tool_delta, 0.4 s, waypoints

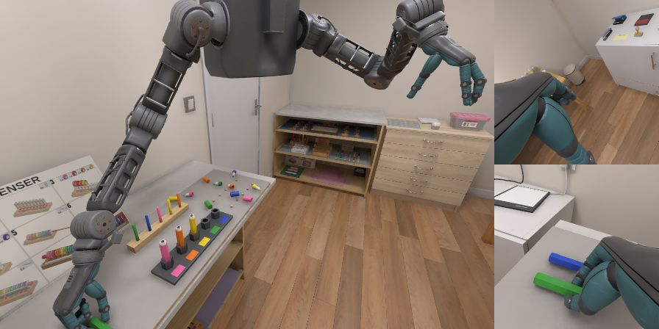R -351 543 300, 35 92 -17, -44 0 -90, 7, tips 16 30 125, 16 61 125, 6 44 72, -10 40 64. L 471 93 568, 0 100 0, -56 0 83, 96, tips 15 12 123, 21 -106 124, 4 -106 125, -13 -107 122. Base. Camera 570, -1 43 90, 100 1 0

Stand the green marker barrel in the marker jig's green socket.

R520489473500495499493t500510498i501492498m500500496r500500496 L500500500 B500500500
